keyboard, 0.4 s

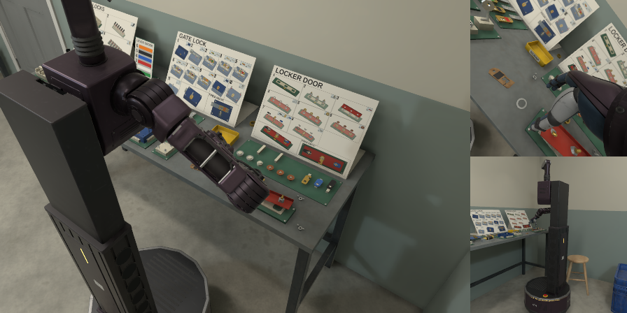R -52 913 941, 0 100 0, 36 0 93, 73, tips 13 -3 104, 20 81 106, 5 85 105, -8 34 56, -18 33 50. Base. Camera 1803, 0 68 73, 100 0 0

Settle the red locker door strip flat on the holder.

> d53 s30 k3 e3 j3 x12 thumb 0 8 1 index 0 -3 1 middle 0 -4 1 ring 0 1 -2 little 0 0 -2
